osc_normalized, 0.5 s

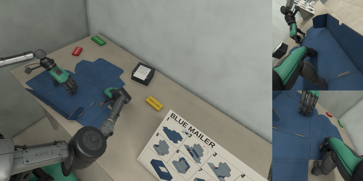R 569 -172 -2, 4 6 -100, 42 91 7, 27, tips 15 17 106, 16 76 107, 6 44 74, -10 40 66, -21 39 60. L 476 81 15, 1 -4 -100, -9 100 -4, 96, tips 15 13 122, 21 -106 124, 4 -106 125, -13 -107 122, -28 -104 102. Base. Camera 136 -512 775, 59 25 -76, 52 -84 13

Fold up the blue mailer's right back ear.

[0.006, 0.041, 0.010, 0.006, 0.004, 0.000, 0.42, 0.000, 0.000, 0.000, 0.000, 0.000, 0.000, 0.000, 0.000, 0.000, 0.000, 0.000, 0.000, 0.000, 0.000, 0.000, 0.000, 0.000, 0.000, 0.000, 0.000, 0.000, -0.86, 0.000, 0.000, 0.000, 0.000, 0.000, 0.000, 0.000, 0.000, 0.000, 0.000, 0.000, 0.000, 0.000, 0.000, 0.000, 0.000, 0.000, 0.000]
